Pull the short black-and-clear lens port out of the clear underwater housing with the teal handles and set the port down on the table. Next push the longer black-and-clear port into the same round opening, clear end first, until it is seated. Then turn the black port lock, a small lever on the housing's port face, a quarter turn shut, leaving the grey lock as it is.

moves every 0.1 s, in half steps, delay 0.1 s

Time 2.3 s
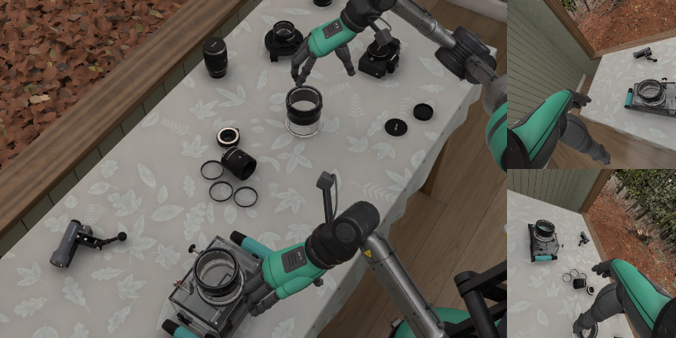C554 R525752498500600499402500483096t515488623i521606624m504606625r487607622l472604602e606761523 L500747373500600500599500517096t515512623i521394624m504394625r487393622l472396602e575737319

hold
Rt500499499i500502499
Rt500492497i500509496m500505498r500503499
Rt498485492i500517490m500512493r500509495l499505497
Rt499480487i500522484m500520486r500516490l499511492
Rt500484487m500515488r500517488l498518484
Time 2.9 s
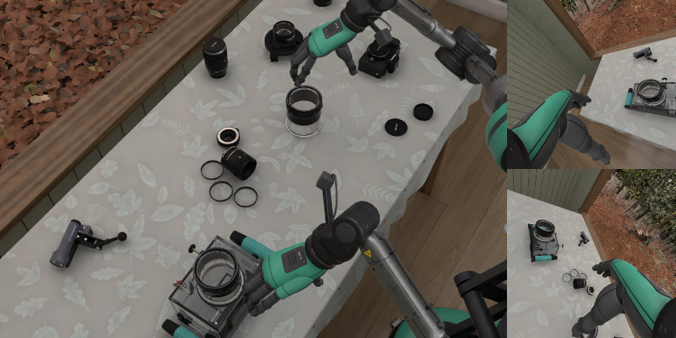C554 R525752498500600499402500483096t515481620i521612622m504611623r487610620l472605602e606761523 L500747373500600500599500517096t515512623i521394624m504394625r487393622l472396602e575737319

Rt499490490i500510490m500510491l499514487
Rt501495495i500505495m500506495r500507494
Rt501498498r500506495l499504494
Rt501500500i500498501m500501500r500502498l500501499
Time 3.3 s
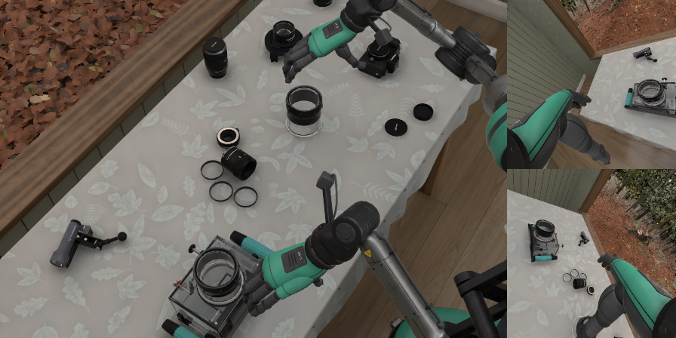C554 R525752498500600499402500483096t514464607i521629608m504628610r487627608l470622587e606761523 L500747373500600500599500517096t515512623i521394624m504394625r487393622l472396602e575737319

R493506490496502501500t500506505i500492506m500493506r500492507l502494507
R479518475490506500500t500512509i500488510m500488510r500487510l502489510
R462532456483510500500t500512509i500489509m500488509r500488509
R449544441478512501500t500509507i500495504m500495504l500496504
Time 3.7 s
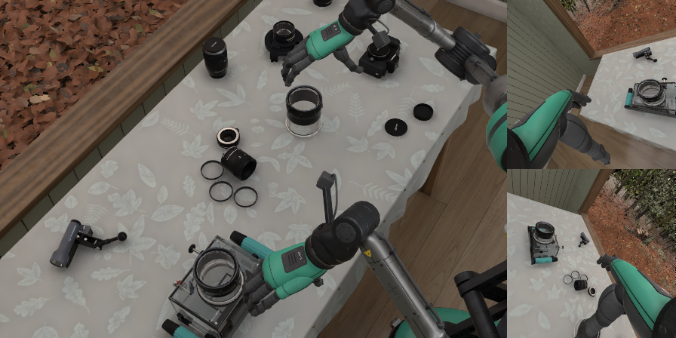C554 R523753496500600496401499484096t515469611i521623613m504623614r487622612l471617592e605761523 L500747373500600500599500517096t515512623i521394624m504394625r487393622l472396602e575737319

R442552431475514503500t500505504i500495503m500496503r500497502l500499501
R438556426471516504500t500502502m500499500
R437556425470516503500t501504501i500491504m500494502
R437556425470516503500t500496498i500499501m500499501e482480499
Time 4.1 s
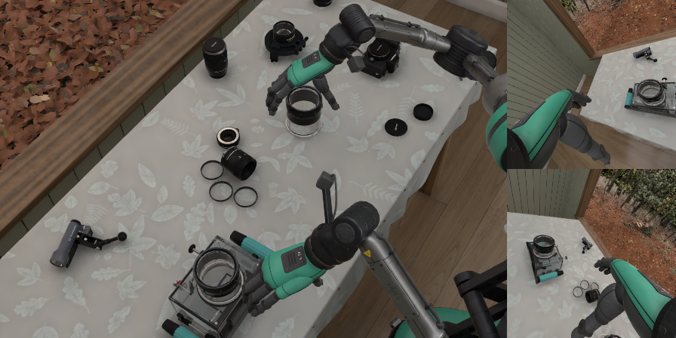C554 R513762484498598482400497493096t515478618i521616618m504617620r487616617l472613596e604759523 L500747373500600500599500517096t515512623i521394624m504394625r487393622l472396602e575737319

R437556427471518504500t500500499e474500492
R437558427469518505500t500507502i500498500m500499500e459544475
R435558426469518505500t500502500i500501499m500500499
R436560423470516503500t500499500
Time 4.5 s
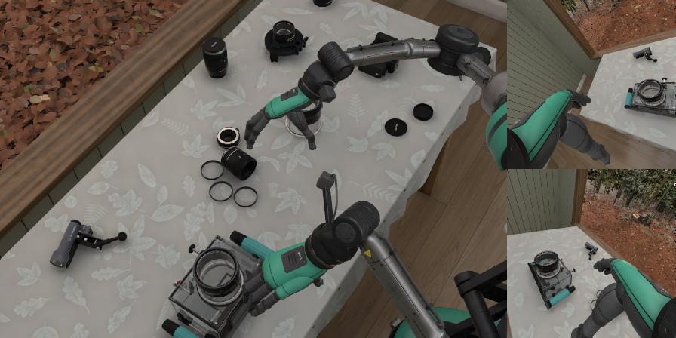C554 R498775465493591460400495506096t515480618i521613620m504615621r487615617l472612596e598760521 L500747373500600500599500517096t515512623i521394624m504394625r487393622l472396602e575737319

R438560422470516503500m500501500
R438560422471518504500
R438560422471518504500
R438560422471516504500
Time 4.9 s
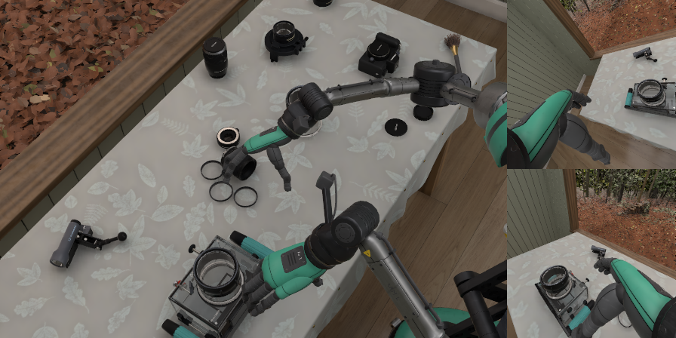C554 R485787448487581443402497518096t515479618i521614619m504615620r487615617l472612596e588775510 L499747373500600500599500517096t515512623i521394624m504394625r487393622l472396602e575737319

R440560425471516504500
R442558428472516503500
R453548440477514502500
R465534456484512502500
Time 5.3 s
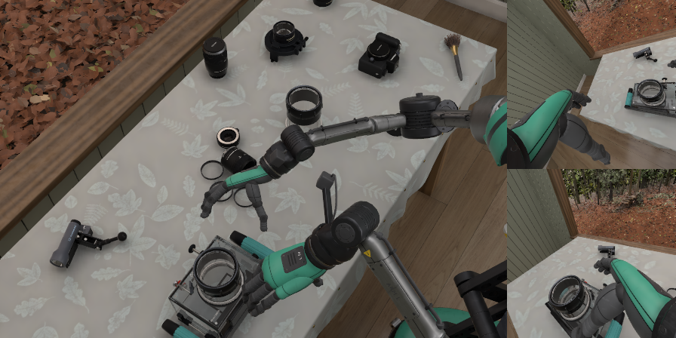C554 R472798432479567429404500529096t515479618i521614619m504614620r487615617l472612596e581787495 L499747373500600500599500517096t515512623i521394624m504394625r487393622l472396602e575737319

R479520475491508502500
R491508487496504501500
R498502497
hold
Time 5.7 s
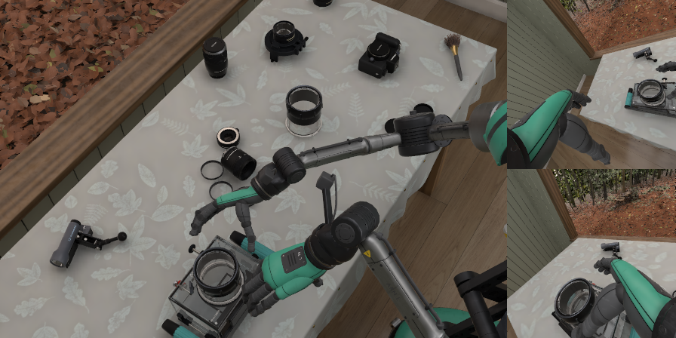C554 R467803425475561425406502534096t515479618i521614619m504614620r487615617l472612596e579791488 L500747373500600500599500517096t515512623i521394624m504394625r487393622l472396602e575737319

hold
hold
R498514487
R494530475
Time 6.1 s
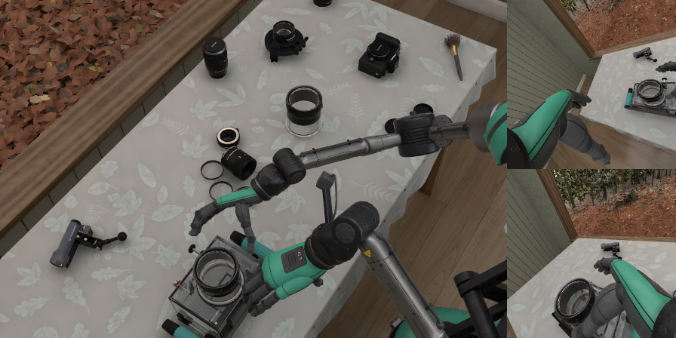C554 R467803425474561425406502534096t515479618i521614619m504614620r487615617l472612596e579791488 L500747373500600500599500517096t515512623i521394624m504394625r487393622l472396602e575737319

R492542462
R490544460
R494538465
R497528475
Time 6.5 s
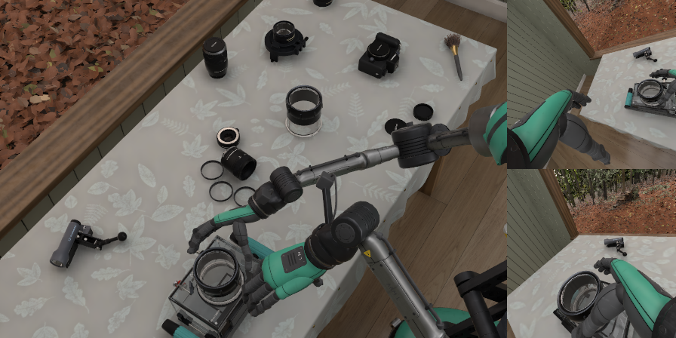C554 R465812417475561425406502534096t515479618i521614619m504614620r487615617l472612596e578793482 L499747373500600500599500517096t515512623i521394624m504394625r487393622l472396602e575737319

R499516486
R498508494
hold
hold
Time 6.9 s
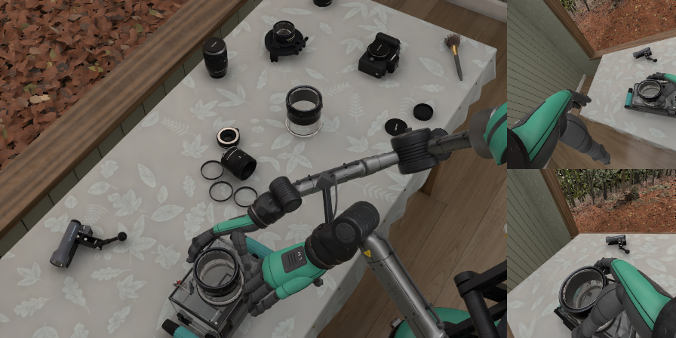C554 R464815415474561425406502534096t515479618i521614619m504614620r487615617l472612596e577795479 L500747373500600500599500517096t515512623i521394624m504394625r487393622l472396602e575737319

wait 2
Rt500504502i500499501m500498502r500497502l500496503
Rt500506503i500497502m500496503r500494503l500494505
Rt500506503i500496503m500495503r500494503
Rt500504503i500495503m500494503r500494503l500495504
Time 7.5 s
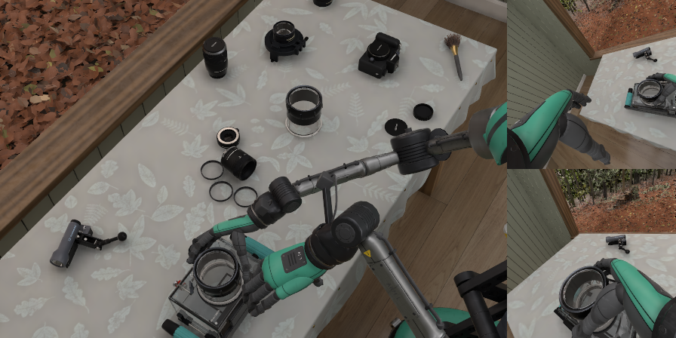C554 R464815415474561425406502534096t515483620i521612620m504612623r487611619l472608599e577795479 L500747373500600500599500517096t515512623i521394624m504394625r487393622l472396602e575737319

Rt500503502i500495503m500494502r500496502l500494503
Rt500504502i500494503m500495502r500496501l500495503
Rt500502501i500494503m500495501r500496500l500498501
Ri500498500m500494500r500494500l500501500
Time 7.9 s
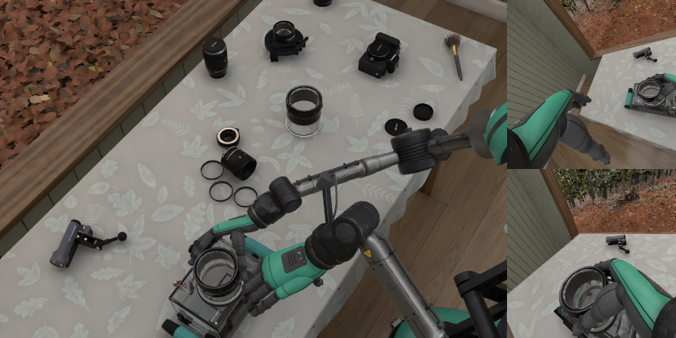C554 R464815415474561425406502534096t515485622i521609623m504605625r488606621l472602603e577795479 L500747373500600500599500517096t515512623i521394624m504394625r487393622l472396602e575737319

Rr500494500l501500500
Rm500496500r500494500
Ri500502499m500499500r500494500l500499501
Rt501516504i500495501m500496500r500501500l500497502
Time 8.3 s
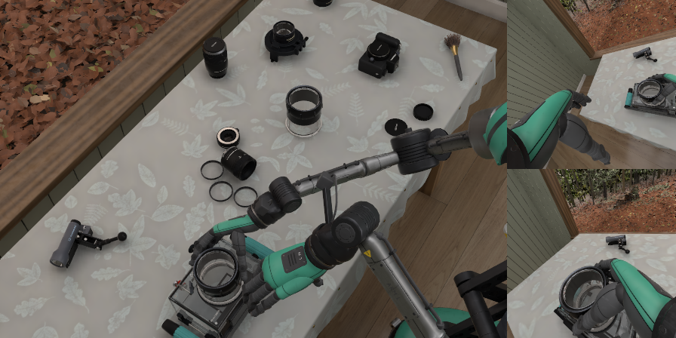C554 R464815415474561425406502534096t515485622i521607623m504601625r488598621l472602604e577795479 L500747373500600500599500517096t515512623i521394624m504394625r487393622l472396602e575737319

Rt501531505i500487503m500491500r500502500
Rt501543503i499480504m500487500
Rm500486500
R497496500t502542500i499475505m501479499r500496500l500497501
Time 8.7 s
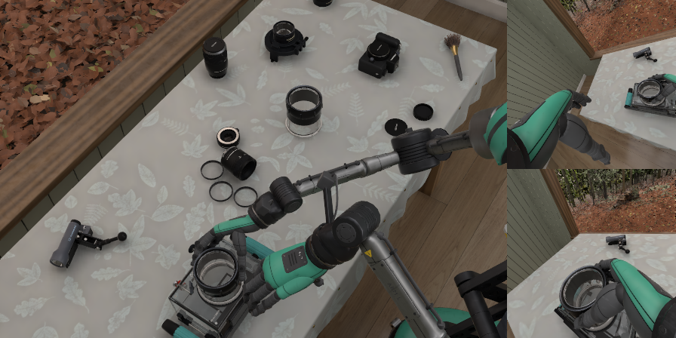C554 R465815415474561425406502534095t514493624i521604623m504601625r488599621l472599605e577795479 L500747373500600500599500517096t515512623i521394624m504394625r487393622l472396602e575737319

R497490500r500494500l500495502
R497484500
R496476498i500475505r500494501
R498468497
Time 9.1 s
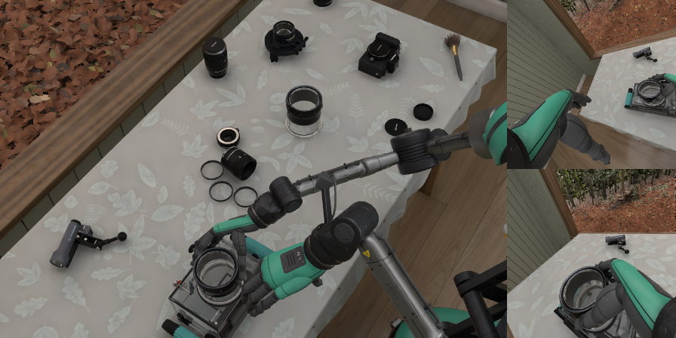C554 R464814415474561425406502535094t513492624i520603624m503599625r487596621l472595607e577795479 L499747373500600500599500517096t515512623i521394624m504394625r487393622l472396602e575737319

R498460497
R500450497t505545500i501476504m501484499r501494500
R503450500
R504470499t502546500i499477504
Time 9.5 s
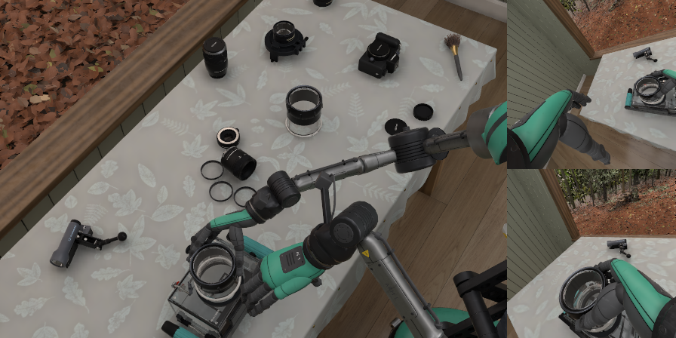C554 R464807414474560425406502534094t512491623i521603625m503598625r488595621l472594607e576793479 L499747373500600500599500517096t515512623i521394624m504394625r487393622l472396602e575737319

R499464498
R497468500t501545500i499479504r500494501
R499474498
R502484499
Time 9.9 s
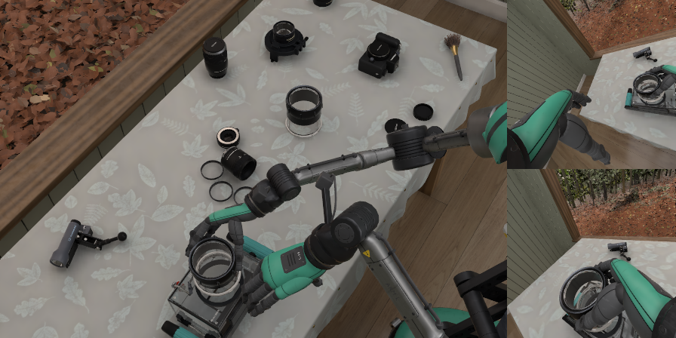C554 R463801414474561425406502534095t511492623i521604625m503598625r487595621l472594607e574792479 L499747373500600500599500517096t515512623i521394624m504394625r487393622l472396602e575737319

R503488500
Rt502545500i500477504m501484499r501495500
hold
hold
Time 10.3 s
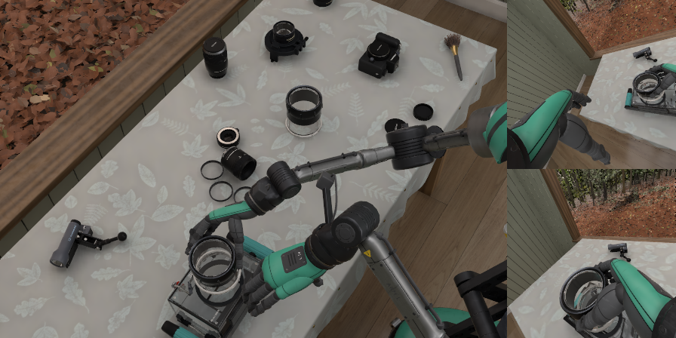C554 R464799414474561425406502534095t511492623i521604625m503598625r487595622l472594607e574791479 L500747373500600500599500517096t515512623i521394624m504394625r487393622l472396602e575737319

R511498519498506501500
R524498542498510501500e529508536
R538498569498516501500e545510554
R544496584498520501500
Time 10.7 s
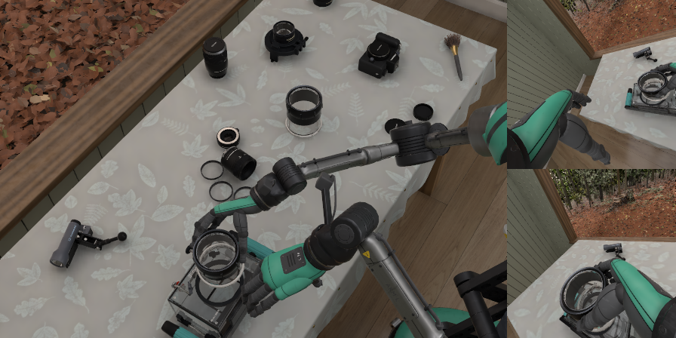C554 R466800419470560426408502539094t510492623i521603625m504598625r488595621l472594607e577792482 L499747372500600500599500517096t515512623i521394624m504394625r487393622l472396602e575737319

R550498592500522503500
R553498595500524503500
R553498595498524501500 L502498499
R551498596497524502500
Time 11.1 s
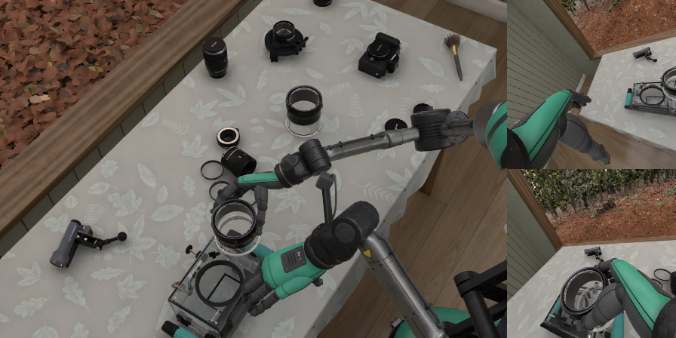C554 R476799439457559432416501554094t509492623i521603625m504598625r488595621l472594607e590795494 L499747373500600500599500517096t515512623i521394624m504394625r487393622l472396602e575737319

R551498596497524502500
R552500598498524501500
R554500597498524501500
R551500596500524503500e576494526
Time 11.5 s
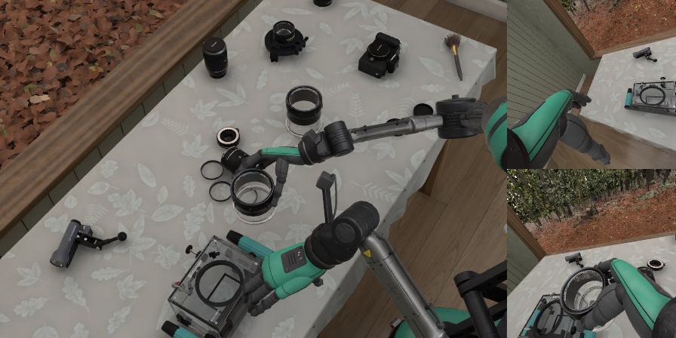C554 R486800460445557439427501568094t509492623i521603625m504598625r488595621l472594607e606795503 L500747373500600500599500517096t515512623i521394624m504394625r487393622l472396602e575737319

R551498596500524503500
R551498596498524501500
R552500598497524502500
R551502599497524502500
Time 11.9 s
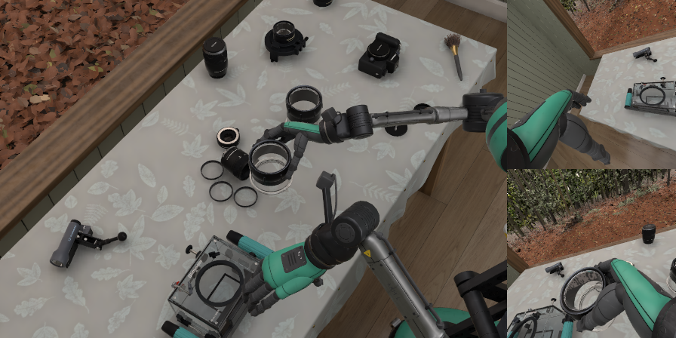C554 R497800481434555449440501580094t509492623i521603625m504598625r488595621l472594607e622795507 L500747373500600500599500517096t515512623i521394624m504394625r487393622l472396602e575737319

R551510596498524501500e564504490
R548522592498524501500t503545501i498479504m501484499r501494501e559506486
R539552573498520501500e551514475
R525582551498514501500e537522466
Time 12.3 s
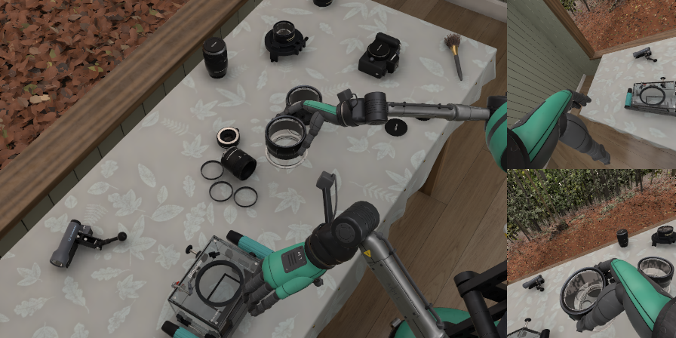C554 R506803501426554460454502589095t509491623i521603625m504598625r488595621l472594607e635796505 L500747373500600500599500517096t515512623i521394624m504394625r487393622l472396602e575737319

R515602527e523526461
R507608510e510526460
R504602502e503526463
R501590502e496524468
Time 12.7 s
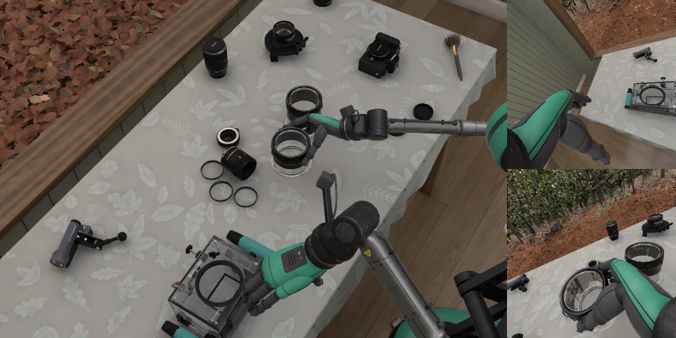C554 R509824505424553463457502590095t509491623i521604625m504598625r488595622l472594607e641800497 L500747373500600500599500517096t515512623i521394624m504394625r487393622l472396602e575737319

R503570500e494518475
R503548500e494512482
R502532499e496508488
R503522500e497506492
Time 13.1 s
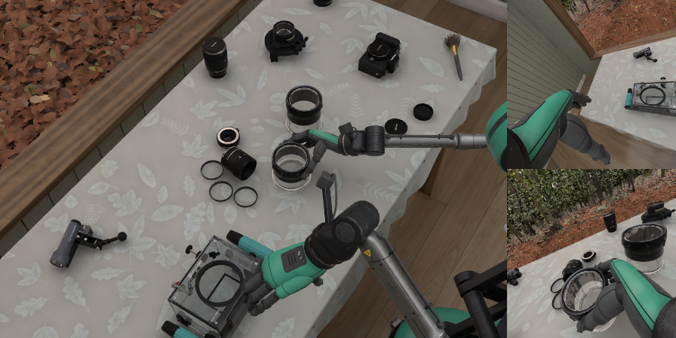C554 R509838505424553463457502590095t509491623i521604625m504598625r488595622l472594607e640804492 L500747373500600500599500517096t515512623i521394624m504394625r487393622l472396602e575736319

Re499504496
R500500500
hold
hold
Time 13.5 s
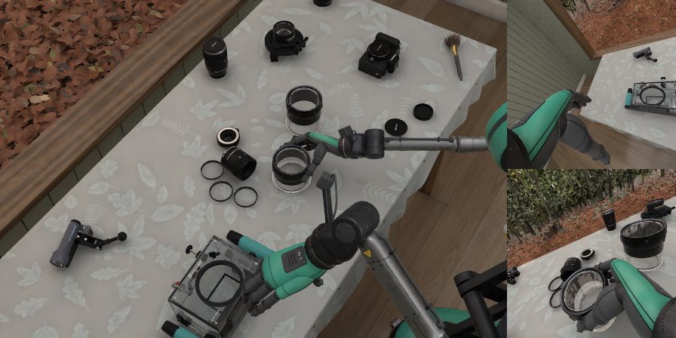C554 R509840505424553463457502590095t509491623i520604625m504598625r488595622l472594607e640805491 L500747373500600500599500517096t515512623i521394624m504394625r487393622l472396602e575737319

R500500500t503534503i499483504m501488500r500496500
Rt501511502i500494501m500496500r500499500
Rt500499500i500499500m500501500r500501500l500501500
Ri499500500m500502500r500502500l500502500
R502498499t500501501i500501500m500503500r500503500l500502499
Rt500502501i500502499m500504500r500503500l500502499
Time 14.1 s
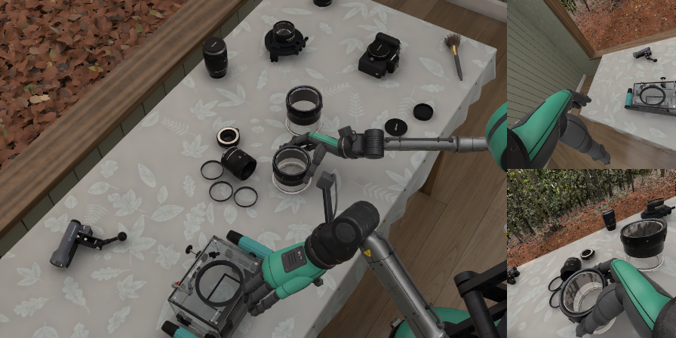C554 R509840506424553463457502590096t509485621i520605624m503598626r488596622l472596607e640805491 L500747373500600500599500517096t515512623i521394624m504394625r487393622l472396602e575737319

Rt502499500i501506497m500508499r500507500l500506497
Rt505494497i501511494m500513496r500516496l499512494
Rt507492495i501513491m501512495r500516495l500513493
Rt507492494i501512491l499514491
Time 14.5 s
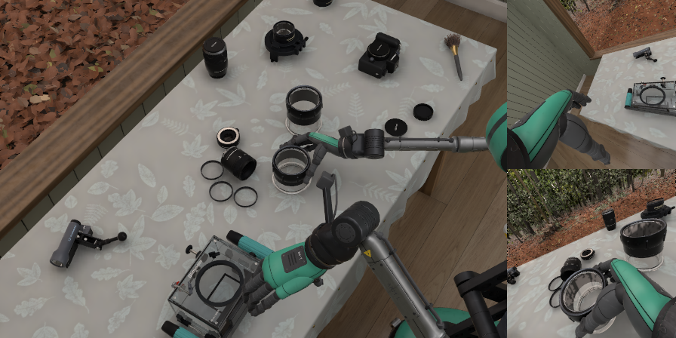C554 R509840505424553463457502590096t509484621i520608623m503605625r488601622l473597606e640805491 L500747373500600500599500517096t515512623i521394624m504394625r487393622l472396602e575737319

Rt505497498i500502497
Rt501500501i500497502l500504497
Rt498502502l500501499
Rt500502501
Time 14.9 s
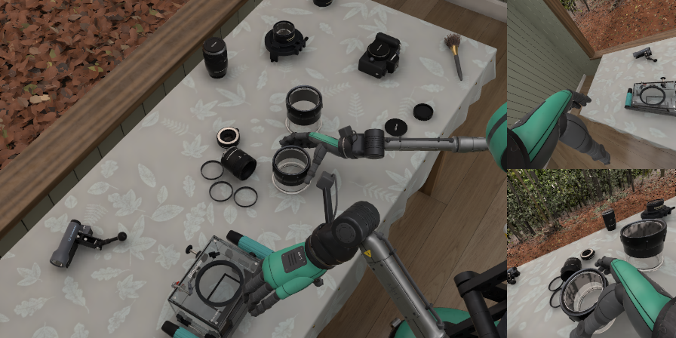C554 R509840505424553463457502590096t517477617i521617617m504615621r488615617l472612597e640805491 L500747373500600500599500517096t515512623i521394624m504394625r487393622l472396602e575737319

Rt499502500
hold
R504494502
R512480506
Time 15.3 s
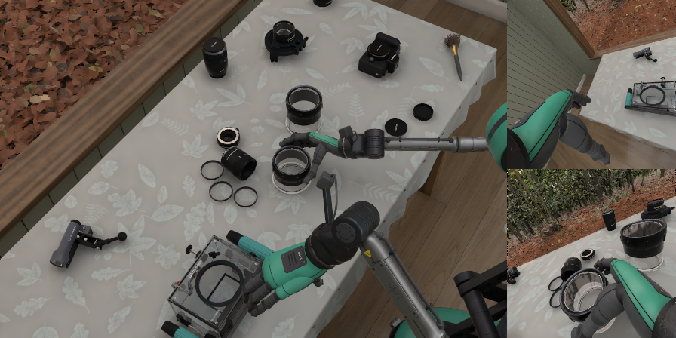C554 R509840505424553463457502590096t516479618i521615619m504615621r488615617l472612597e640805491 L500747373500600500599500517096t515512623i521394624m504394625r487393622l472396602e575737319

R523460511
R533438518e535468531
R538422524502502499500e541456539
R535412534500504497500
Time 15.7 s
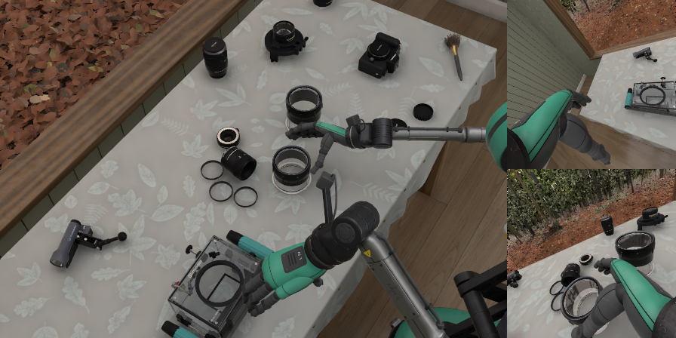C554 R514830509424553463458502591096t515479618i521615619m504615621r488615617l472612597e645802494 L500747373500600500599500517096t515512623i521394624m504394625r487393622l472396602e575737319

R529408543502506496500
R522408551502508496500
R516406555504508495500e509452543
R513408558502508493500e502452543
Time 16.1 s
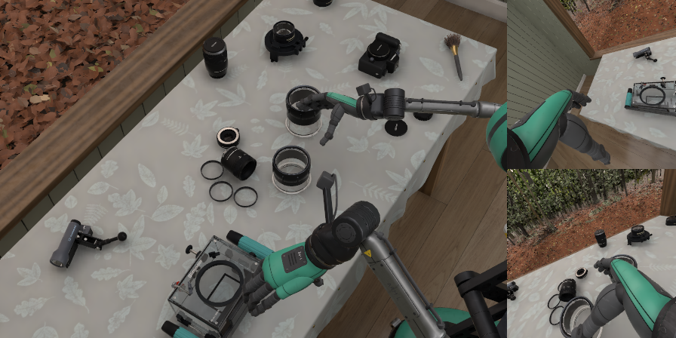C554 R520812519424556468463502593096t515479618i521615619m504615621r488615617l472612597e651792502 L500747373500600500599500517096t515512623i521394624m504394625r487393622l472396602e575737319

R515416561502510493500e499458536
R519452573502514493500e499470523
R522494581504514492500e504482512
R522538581504514492500e503496500
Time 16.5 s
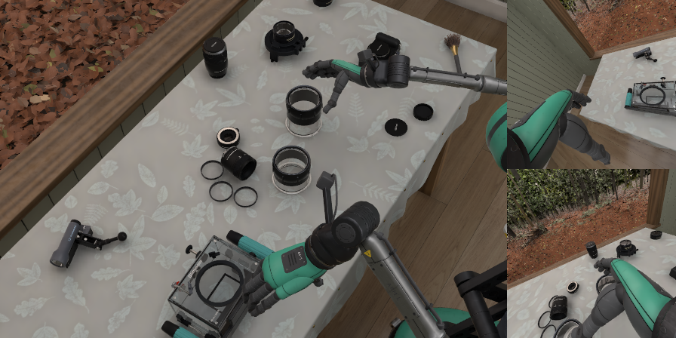C554 R524799533425561476471502596096t515479618i521615619m504615621r488615617l472612597e651783510 L500747373500600500599500517096t515512623i521394624m504394625r487393622l472396602e575737319

R519566573505512494500e501508494
R517576564505512494500e497514492
R517572557504510495500
R512552543502508496500
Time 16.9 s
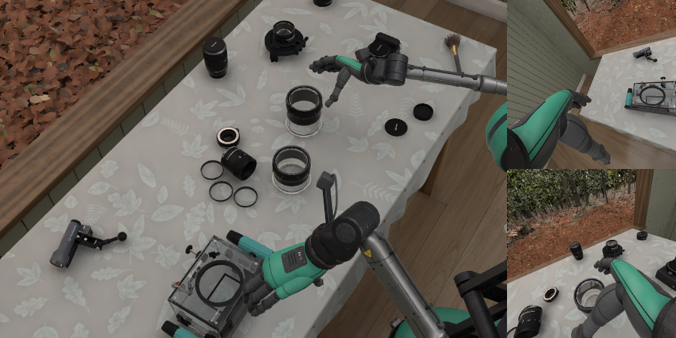C554 R528812548426565484479500598096t515479618i521615619m504615621r488615617l472612597e651784509 L500747373500600500599500517096t515512623i521394624m504394625r487393622l472396602e575737319

R510536530502506496500
R506520515
R503510508500502500500
R500502503500502500500
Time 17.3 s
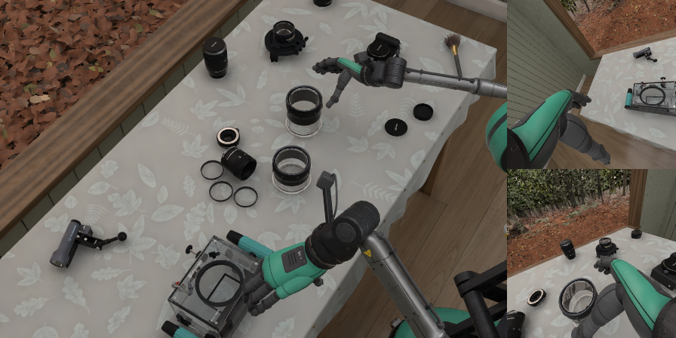C554 R530819554427567486482500598096t515479618i521615619m504615621r488615617l472612597e650785509 L500747373500600500599500517096t515512623i521394624m504394625r487393622l472396602e575737319

R500498500
hold
hold
R487516499
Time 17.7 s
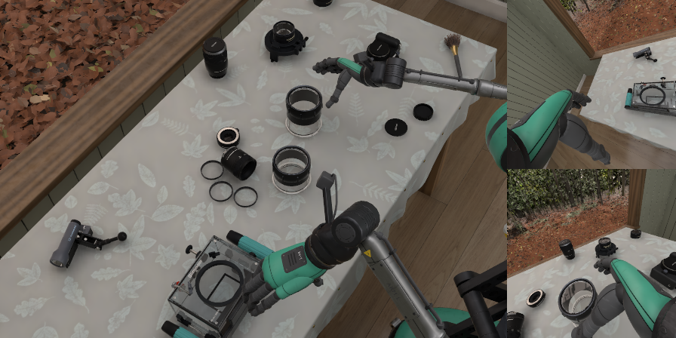C554 R530819554427567487482500598096t515479618i521615619m504615621r488615617l472612597e650786508 L500747373500600500599500517096t515512623i521394624m504394625r487393622l472396602e575737319

R473534497
R465546496
R462550496
R468544496e464518494
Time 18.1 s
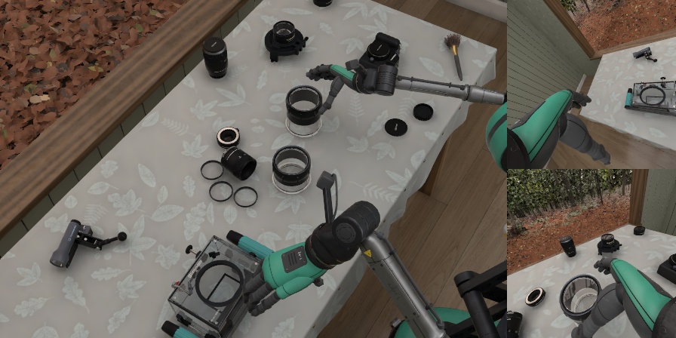C554 R524827553427567487482500598096t515479618i521615619m504615621r488615617l472612597e645789508 L500747373500600500599500517096t515512623i521394624m504394625r487393622l472396602e575737319

R475532496e472512496
R486518498e483508497
R494510499e492506499
Re497502500
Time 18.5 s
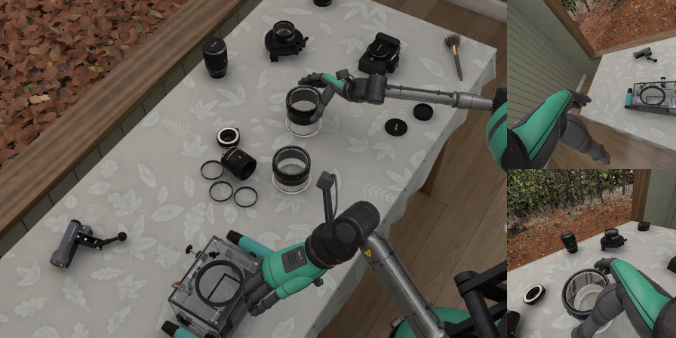C554 R519833553427567487482500598096t515479618i521615619m504615621r488615617l472612597e639792507 L500747373500600500599500517096t515512623i521394624m504394625r487393622l472396602e575737319

hold
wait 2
Rt500504503i500494503m500495503r500495503l500495504
hold
Ri500495503m500495503r500495503
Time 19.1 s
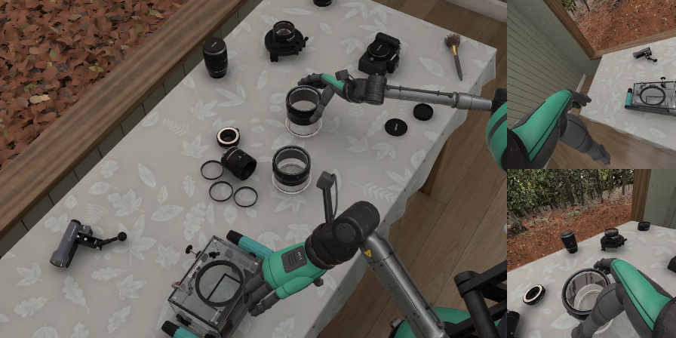C554 R519833553427567487482500598096t515480618i521614620m504614621r488614617l472611597e639792507 L500747373500600500599500517096t515512623i521394624m504394625r487393622l472396602e575737319

Rt500506503i500496503m500495503r500495503l500495503
Rt500506503m500495502r500495502l500494504
Rt500506502i500498501m500495501r500494501
Rt500501500i500499500m500495500r500495500l500498501
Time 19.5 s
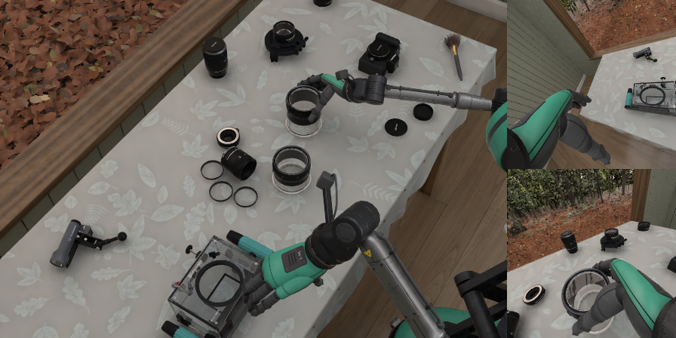C554 R519833553427567487482500598096t515486622i521609623m504606625r488607622l472603603e639792507 L500747373500600500599500517096t515512623i521394624m504394625r487393622l472396602e575737319

Rm500495500r500495500l500499501
Rm500495500r500495500
Rt500512503i500493503m500496501r500498500l500498501
Rt500528504i499485504m500492501
Rt501541503i499478505m500488501
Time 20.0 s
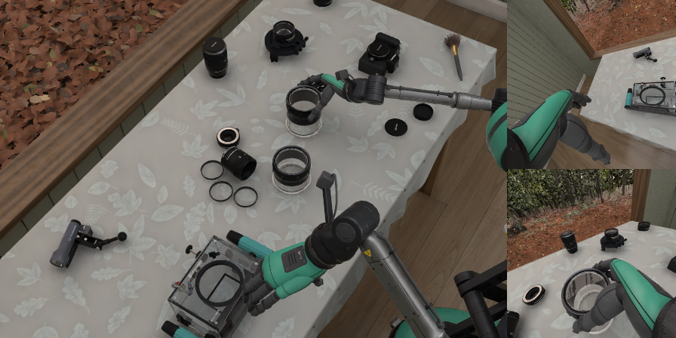C554 R519833553427567487482500598096t515488623i521608623m504603625r488600621l472601604e639792507 L500747373500600500599500517096t515512623i521394624m504394625r487393622l472396602e575737319

R499492498t501538502
R499476498t502542502i499476505m500483500r500497500l500498501
R499458498t502541502m500482500r500496500l500497502
R502444496i499475505
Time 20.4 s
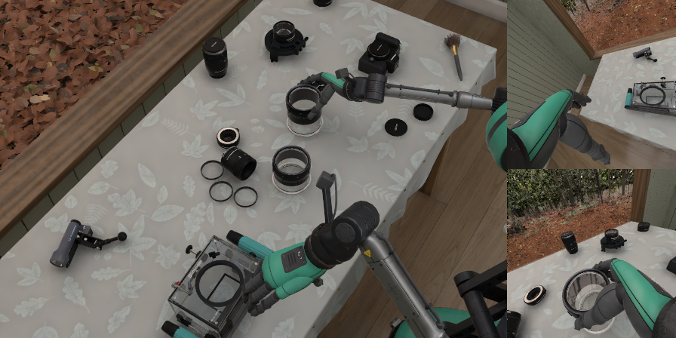C554 R519832552427567487482500598096t514493624i521606624m504603625r488600621l472599605e639792507 L500747373500600500599500517096t515512623i521394624m504394625r487393622l472396602e575737319

R507434492t503541502i499474505r500494501e513478515
R507428490e516476515
R507434490e512480513
R504450492e509486508
